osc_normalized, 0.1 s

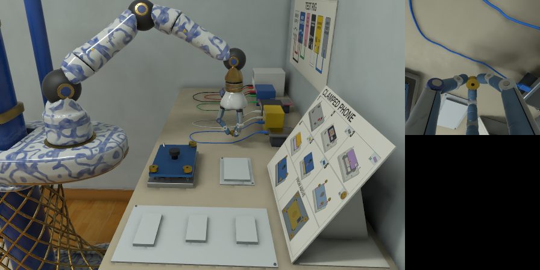R 593 119 60, 1 1 -100, 100 -9 1, 20, tips 0 -18 146, 16 9 146, -16 9 146. Base. Camera 532 -991 505, -4 92 -38, 100 4 -1

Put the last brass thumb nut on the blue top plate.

[-0.083, -0.031, 0.063, 0.007, 0.001, 0.315, 0.93, 0.000, 0.000, 0.000, 0.000, 0.000, 0.000, 0.000, 0.000, 0.000, 0.000, 0.000, 0.000]
